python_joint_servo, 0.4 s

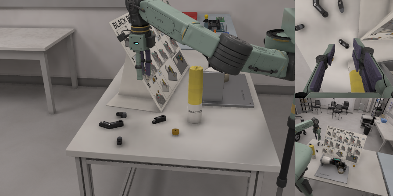R joints -59 107 73 94 70 105 -29, 715 74 193, -1 -2 -100, -20 -98 2, 38. Torso joints 620. Base. Camera 512 1155 609, 15 -89 -43, -99 -16 -2
arm.servo_j([-1.023, 1.866, 1.272, 1.635, 1.227, 1.834, -0.501])
arm.gripper.move(0.038)
torso.move(0.620)
base.move(0.000, 0.000, 0.000)

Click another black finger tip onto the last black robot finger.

arm.servo_j([-0.869, 1.791, 1.447, 1.465, 1.359, 1.711, -0.634])
